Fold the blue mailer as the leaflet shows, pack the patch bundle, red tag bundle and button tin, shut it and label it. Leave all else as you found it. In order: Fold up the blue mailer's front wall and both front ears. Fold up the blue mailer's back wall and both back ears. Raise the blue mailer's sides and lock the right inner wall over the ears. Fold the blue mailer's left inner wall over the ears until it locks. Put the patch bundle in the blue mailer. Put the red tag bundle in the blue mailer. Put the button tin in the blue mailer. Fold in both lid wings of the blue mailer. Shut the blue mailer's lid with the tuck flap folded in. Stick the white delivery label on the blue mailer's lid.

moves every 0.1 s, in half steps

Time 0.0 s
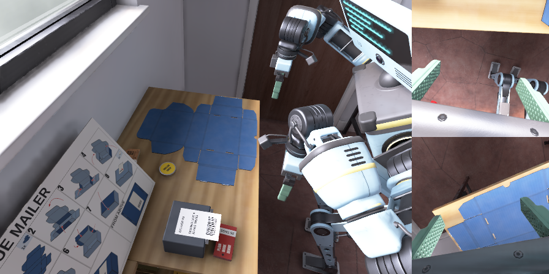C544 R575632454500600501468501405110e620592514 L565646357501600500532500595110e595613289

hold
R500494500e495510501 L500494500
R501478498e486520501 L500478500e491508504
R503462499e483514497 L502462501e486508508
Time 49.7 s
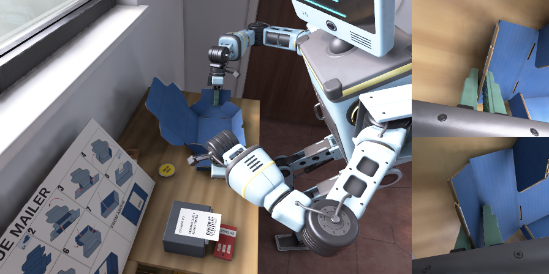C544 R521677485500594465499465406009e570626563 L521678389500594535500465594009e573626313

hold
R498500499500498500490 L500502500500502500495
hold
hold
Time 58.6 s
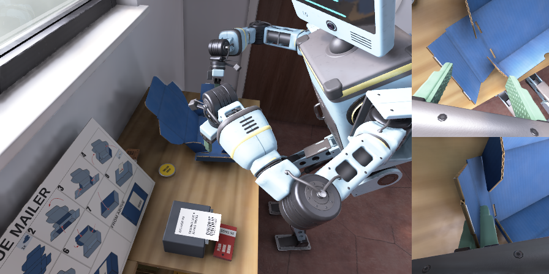C544 R521667480500588453499453412002e571625564 L520650398506596528573477565084e562616324

L489500533487560518513e469488540
L482510526488562516500e470494542
L473522521488562512513e471500543
L468532518487562511500e472502546
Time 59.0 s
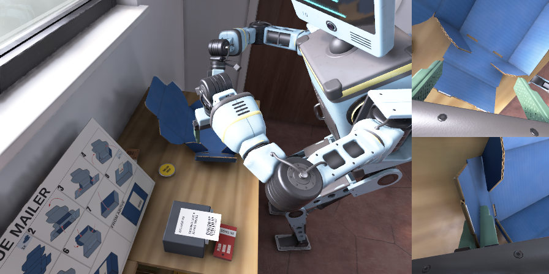C544 R521667480500588453499453412002e571626564 L516652404505599516596491526110e555614333

L467534515488558509500
L479522508492536505500
hold
hold
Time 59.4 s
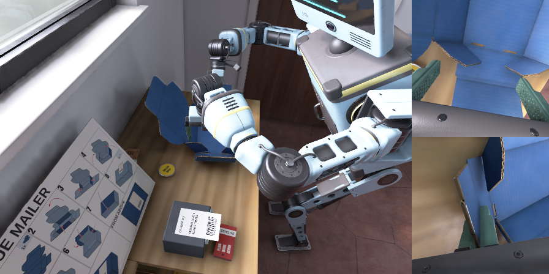C544 R521667480500588453499453412002e571626564 L511657406505599509600495499110e552615339

hold
L497514510499500497500
L495530520499502495500
L500532516499504486500
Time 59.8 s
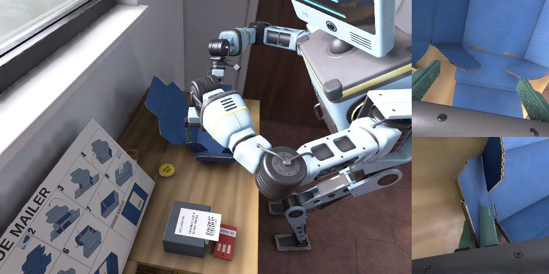C544 R521667480500588453499453412002e571626564 L511660408507599508600493498110e551617341

L507522507501504479500
L518512502501504487500
L523504500501504498500
L528504501499504502500
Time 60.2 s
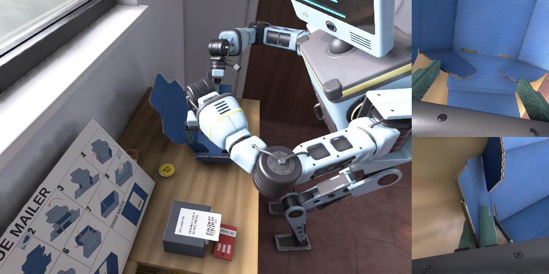C544 R521667480500588453499453412002e571626564 L514663409515598509599485495110e550619343

L528506503500504500500
L528508503499504497500
L529510502499506495500
L529512502500506493500
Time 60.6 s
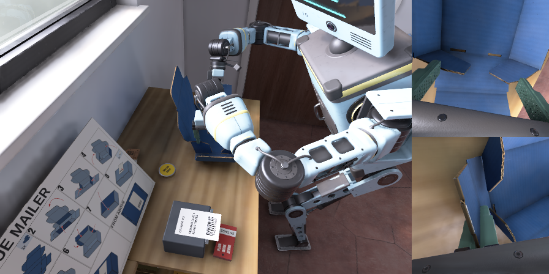C544 R521667480500588453499453412002e571626564 L520663409516599507599485492110e551620341

L528514503500506493500
L521518504501506503500e506504490
L513522501502504513500e511500478
L507518500503502511500e507506488
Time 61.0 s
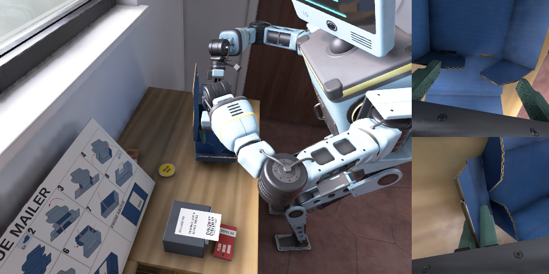C544 R521667480500588453499453412002e571626564 L524665410511599508599490489109e553620338

L502512501501500503484e502506497
L493510503
L490510505498498499472
L489512507501494503500
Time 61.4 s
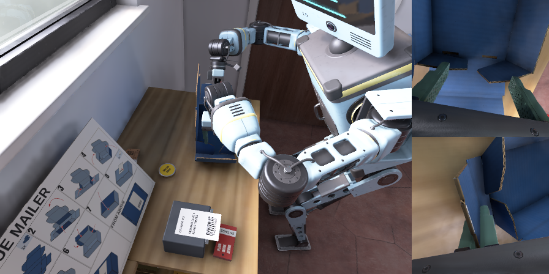C544 R521667480500588453499453412002e571626564 L523665410510599508599491490079e552620338

L488512509500492507477
L485514509500488512500
L488512509502488513500
L492510505502492508500
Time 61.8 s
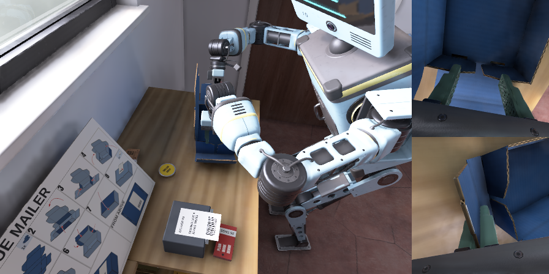C544 R521667480500588453499453412002e571626564 L520666412502600509600499497056e552620339

hold
hold
R498502499500500500522
hold
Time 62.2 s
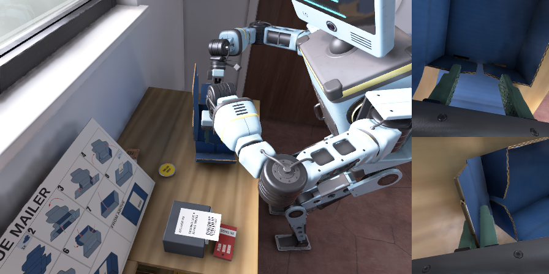C544 R521667480500588453499453412006e571626564 L520666412500600509600500498056e552620338

hold
hold
R498494503
R499462521
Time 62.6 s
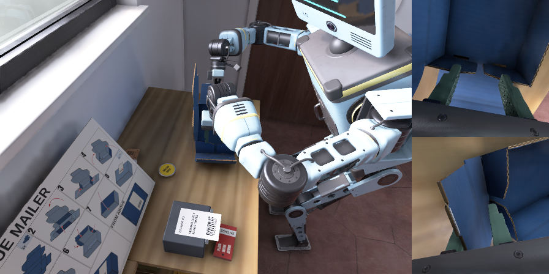C544 R521667480500588453499453412024e571626564 L520666412500600509600500498056e552620338

R498430541
R497432559497500501500
R496456568496500500500
R495494577492500498500
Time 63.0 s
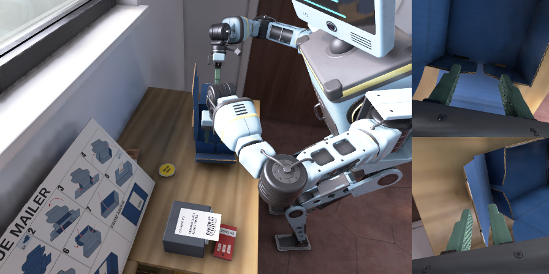C544 R521654492499587452499452413024e577620570 L520666412500600509600500498056e552620338

R493526573489500498500e550498533
R495550532486500501500e532512517
R496556484486500501500e507526500
R499534452e486518489
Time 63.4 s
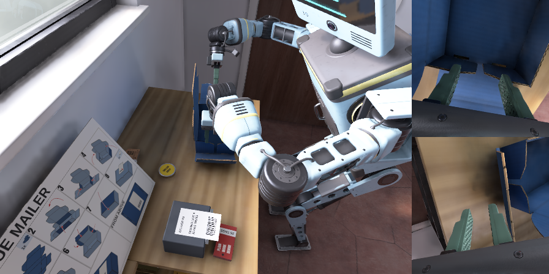C544 R520662499500582443500443418024e583623574 L520666412500600509600500498056e552620338

R499500441500502500508
R497476435
R498474433503500499513
R498488431
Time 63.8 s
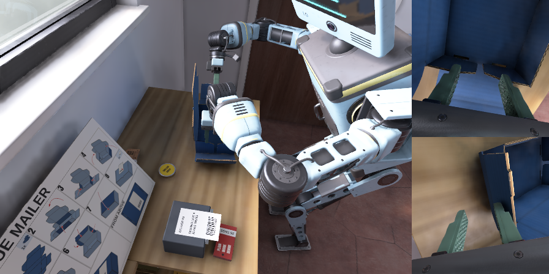C544 R520660486499583444499444417043e576624569 L520666412500600509600500498056e552620338

R497500428502500501507
R493510430505500510500
R490518435511500521500
R491518450518502525500
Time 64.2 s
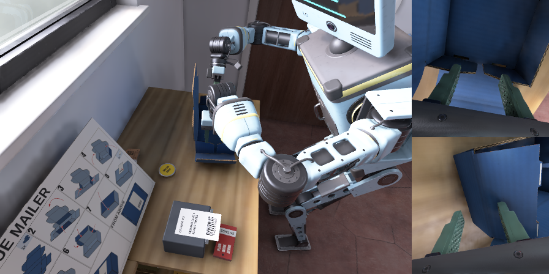C544 R519661471493585448503448415049e568625561 L520666412500600509600500498056e552620338

R490514463523502523500e466486468
R490512475526504523500e468482469
R490514482528506524503
R492516490529508522500
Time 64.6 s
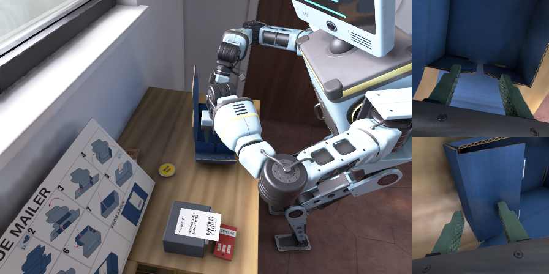C544 R517664465475590465508466406050e561622555 L519666412500600509600500498056e552620338

R491516495528508519500
R494518499528510519500
R495520501530512520491
R493524503529512522500
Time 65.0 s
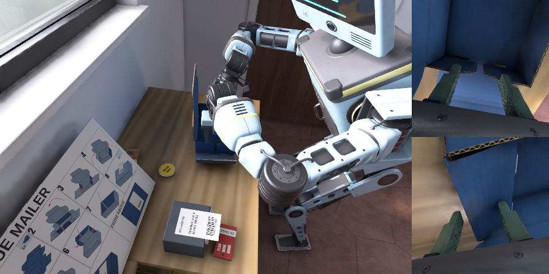C544 R516667464459590486504487401052e555621547 L519666412500600509600500498056e552620338

R493524507524512522484
R492528509516508524500
R491532511508504526492
R492528516503502523500
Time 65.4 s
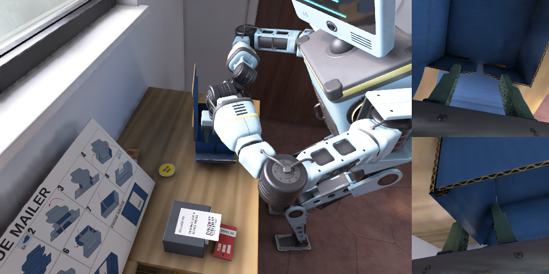C544 R514672466442582500499499400029e553624542 L519666412500600509600500498056e552620338

R493520519501500517500
R496510514501500510500
R498508511502500501471
R499506506503500499500 L500510500
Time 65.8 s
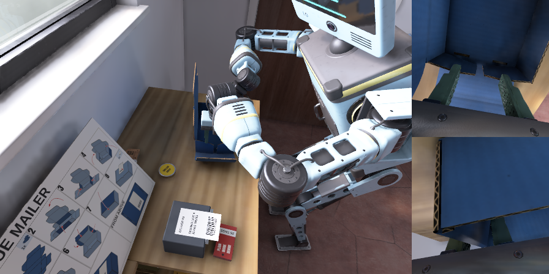C544 R513674468435576500499499400023e554626545 L519666412500600509600500499056e552620338

hold
hold
hold
hold
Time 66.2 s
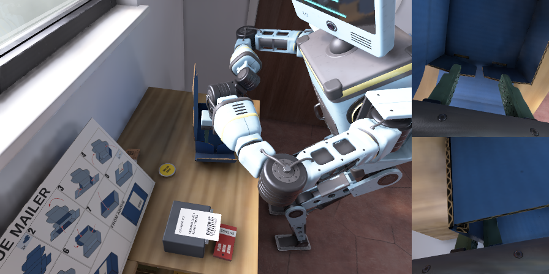C544 R513674469435576501499500400009e555626545 L519666412500600509600500498056e552620339

hold
R499508497499500497500
R499512497499500497507
R499520497
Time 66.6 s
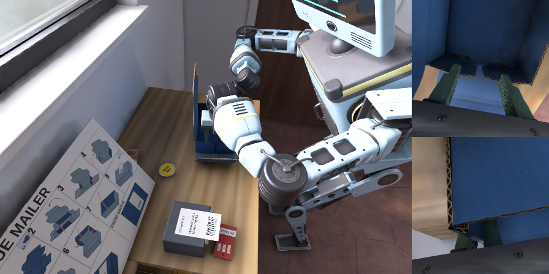C544 R513674469435576501499500400009e554626545 L519666412500600509600500499056e552620339

R499528497
R499534497
R499534497498500496507
R499528497
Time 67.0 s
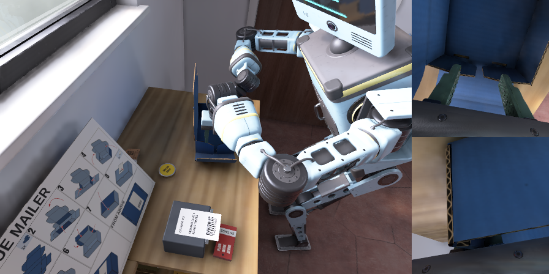C544 R513676469435576501499500400010e555627545 L519666412500600509600500499056e552620339

R499524497498500499510
R499524497500500500505
R498524499
R497530498
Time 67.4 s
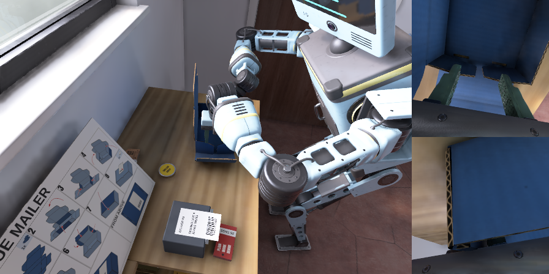C544 R514676469437577500499500400015e555627545 L519666412500600509600500499056e552620339

R497532498501500503500 L502492497500500500497
L509462496
L516438486502490497497
L519434472507472493500
